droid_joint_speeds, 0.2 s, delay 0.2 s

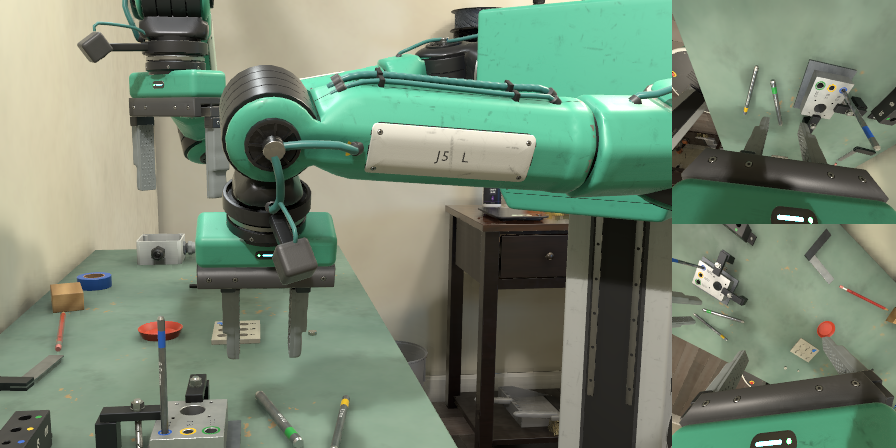R joints 75 38 -55 90 77 -115 46, 641 -258 216, 0 0 -100, 0 -100 0, 110. L joints 78 -1 -68 41 87 -95 87, 715 -58 93, -24 -28 -93, 73 -69 2, 43. Torso joints 584. Camera 1164 387 299, -77 -62 -16, -63 78 0

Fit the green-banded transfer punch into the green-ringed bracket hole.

[0.00, 0.00, 0.00, 0.00, 0.00, 0.00, -0.01, 0.00, -0.31, 0.18, 0.26, 0.17, 0.22, 0.22, 0.22, 0.61, 0.000]
